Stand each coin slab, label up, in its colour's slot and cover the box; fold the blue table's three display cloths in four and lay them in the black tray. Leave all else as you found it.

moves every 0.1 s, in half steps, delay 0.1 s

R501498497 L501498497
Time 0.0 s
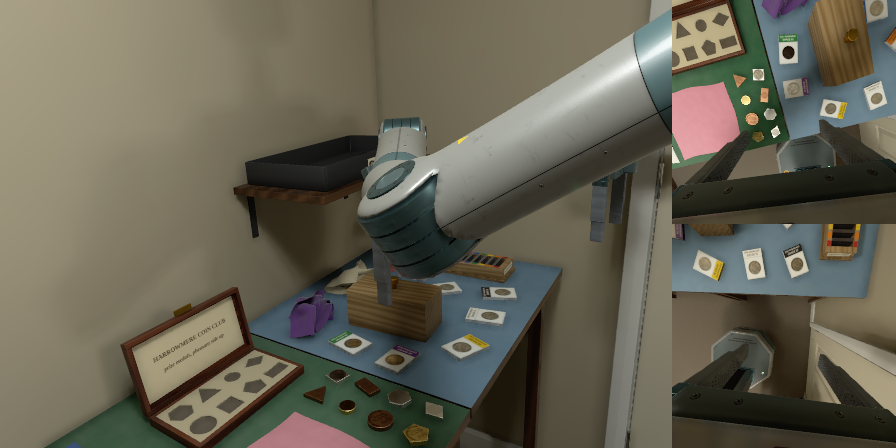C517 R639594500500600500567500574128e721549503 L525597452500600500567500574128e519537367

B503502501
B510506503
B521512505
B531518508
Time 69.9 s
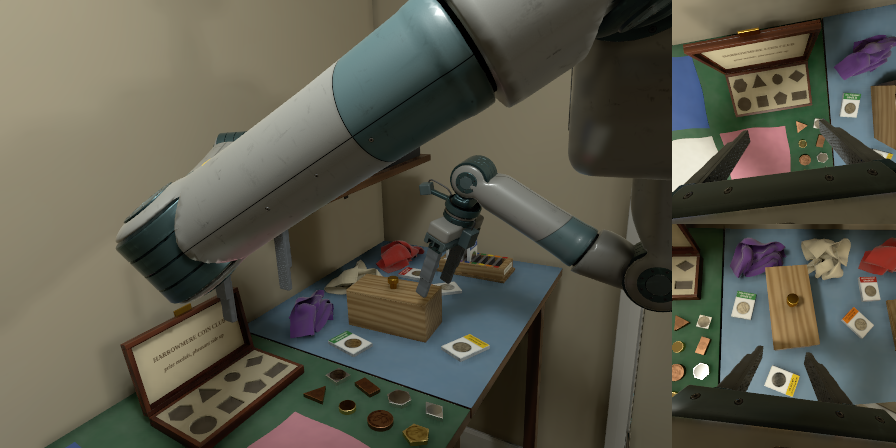C517 R542616490476594525573500569076e623589432 L459597448500600500560500580128e461537363

R402536463493502494500
R401542478496500495500e418492515
R402546491497500497500e426492531
R406548500497500497500e432490546
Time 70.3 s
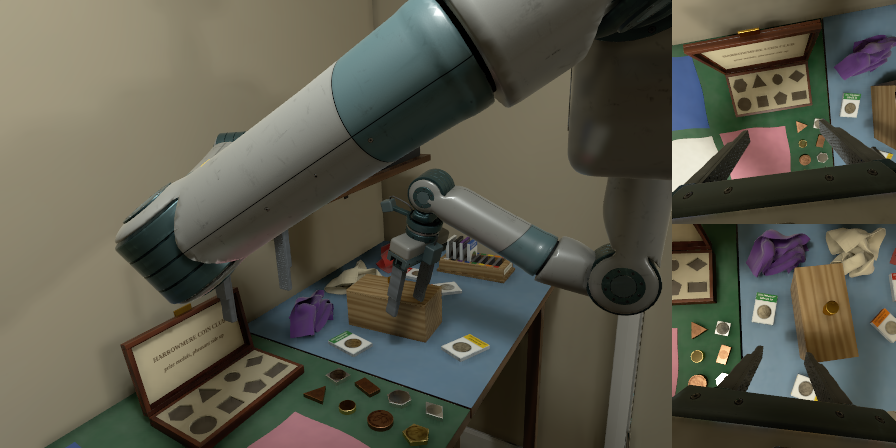C517 R525622482482596521574500567076e607587430 L459597448500600500560500580128e461537363

R408552505e432488546
R417552513497500499500e440486551
R433548520e449488545
R446544527e458488540
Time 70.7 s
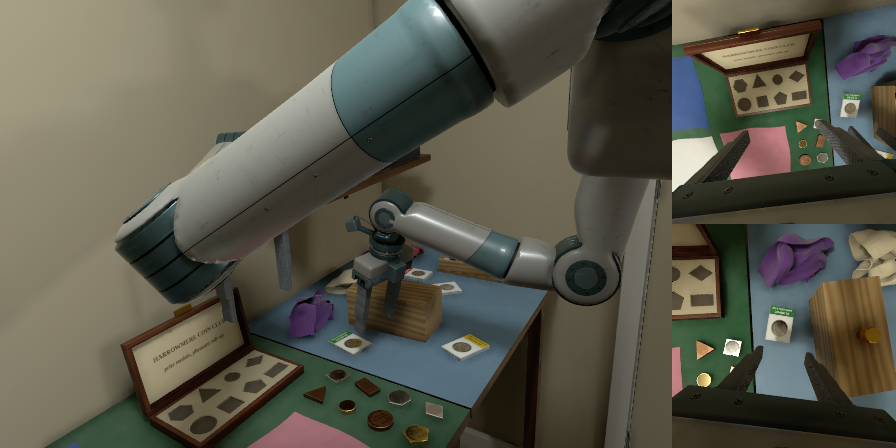C517 R509631483484597519574499567076e596586438 L458597448500600500560500580128e461537363

R456544532499500503500e464490533
R465540533e469490531
R475532529
R484522521
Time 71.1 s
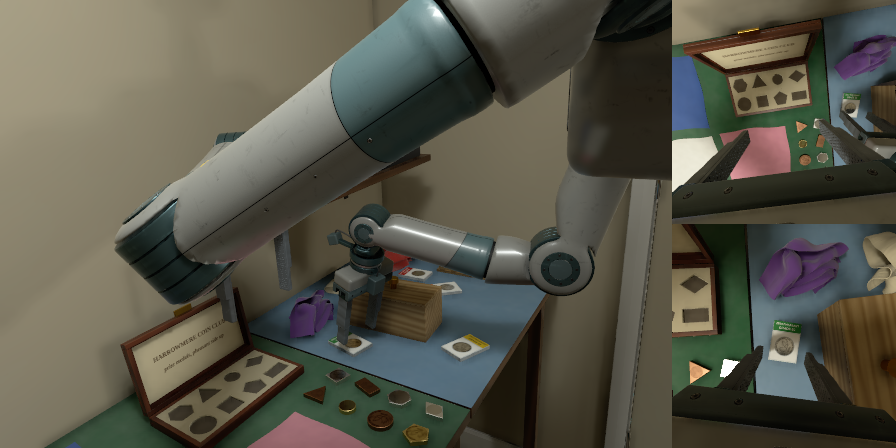C517 R500639488484597519574499567076e589584444 L459597448500600500560500580128e461537363

R492510512
hold
hold
hold
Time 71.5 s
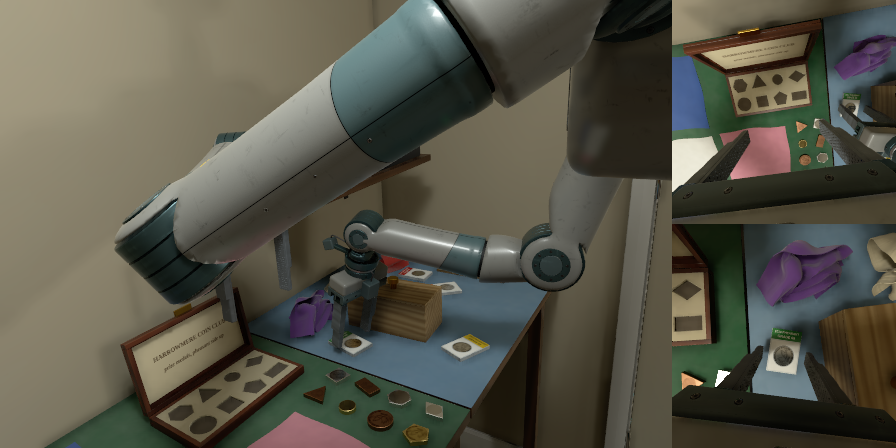C517 R498642491484597518574500567076e588583446 L459597448500600500560500580128e461537363

hold
hold
R503500501
hold
hold
R503498501
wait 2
R502508499
R502518499
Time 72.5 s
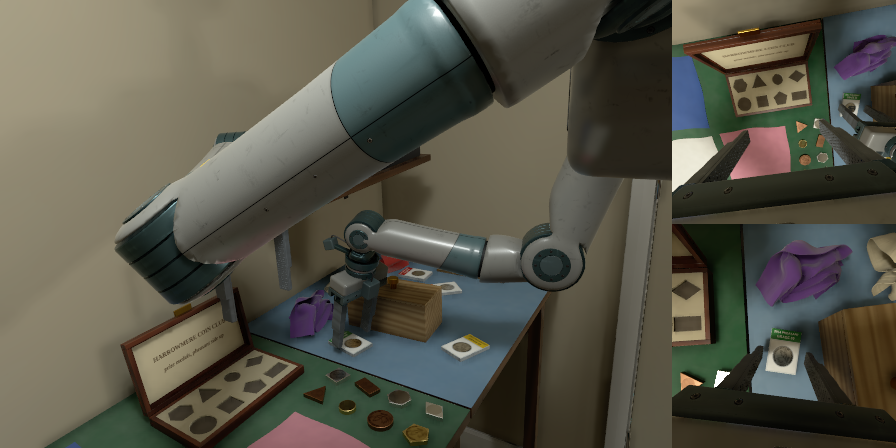C517 R498642491484597518574500567076e588583446 L459597448500600500560500580128e461537363

R502526499
R501524502
R501516502
hold
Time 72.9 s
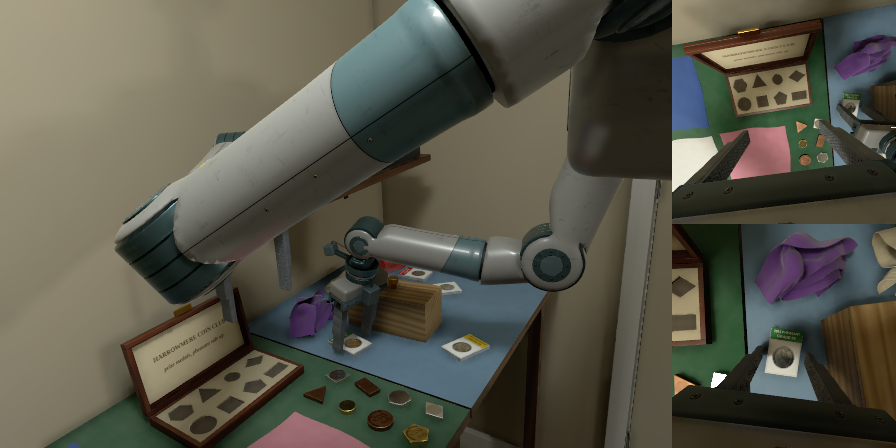C517 R498646491484597518574500567076e588583446 L459597448500600500560500580128e461537363

hold
hold
R502498499500500500496
hold
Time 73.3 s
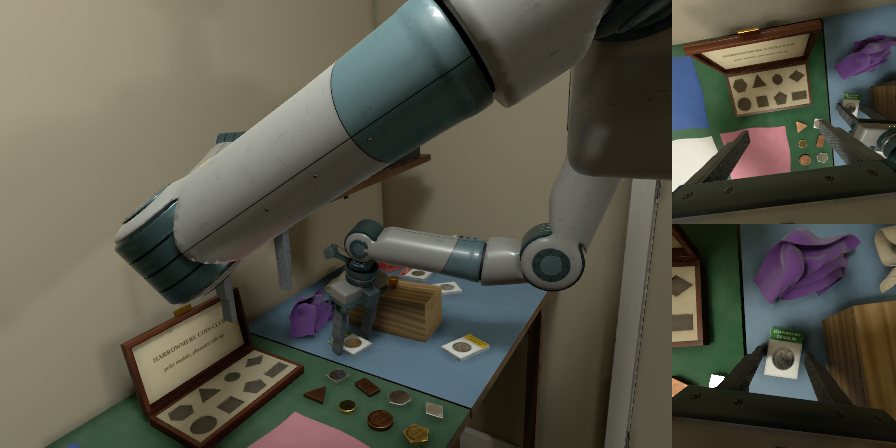C517 R497647491484597518574500567076e588583447 L459597448500600500560500580128e461537363

R502498499500500500496
hold
R502498499500500500496
hold
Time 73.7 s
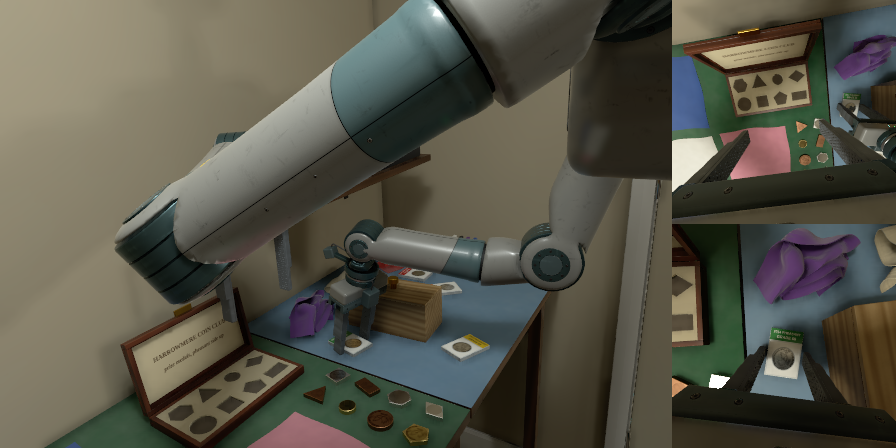C517 R497647491484597518574500567064e588583447 L459597448500600500560500580128e461537363

R502498499500500500496
hold
R502498499500500500496
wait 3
R507494497
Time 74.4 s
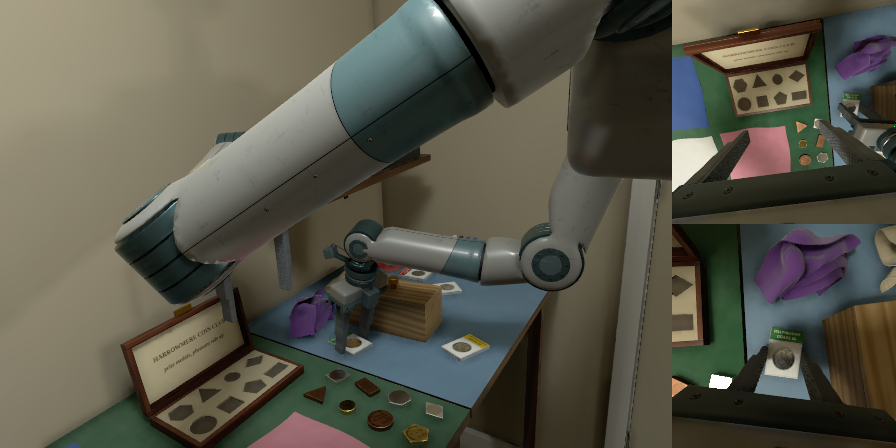C517 R497647491484597518574500567060e587583447 L459597448500600500560500580128e461537363

R515490490
R537488475
R559490458
R575492445
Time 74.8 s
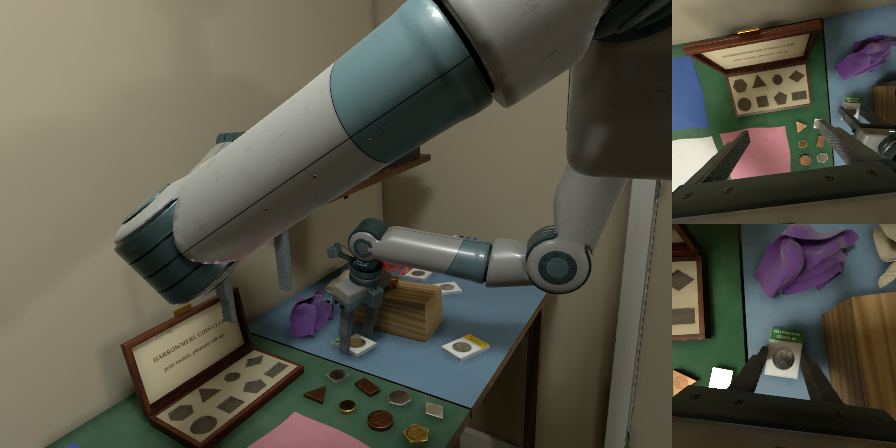C517 R501646489484597518574500567060e590584445 L458597448500600500560500580128e461537363

R584496440
R585498437
R586500439500502500500
R575502445
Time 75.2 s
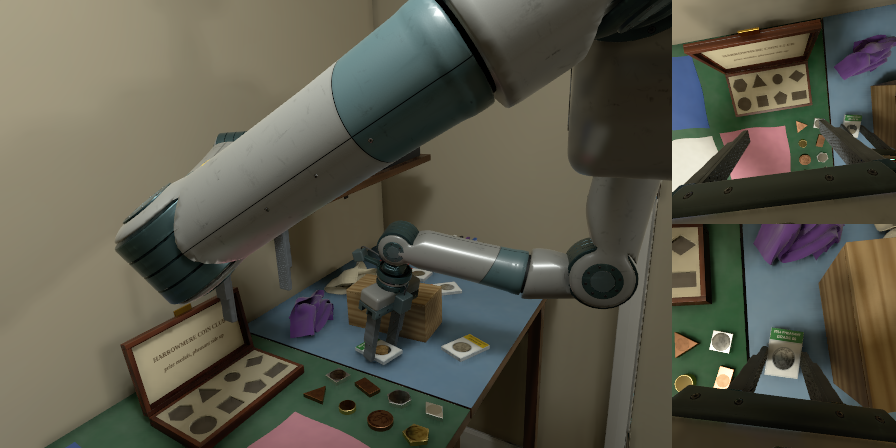C517 R514645478483597519574500567060e603587436 L459597447500600500560500580128e461537363

R561506457
R540508472
R524508484
R512504493
